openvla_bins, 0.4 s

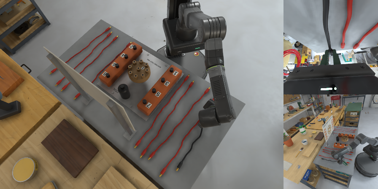R 406 57 971, 56 -18 81, -71 -61 35, 13. Base. Camera 981, -10 -42 -90

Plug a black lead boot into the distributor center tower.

115 77 117 118 102 148 0 128 128 128
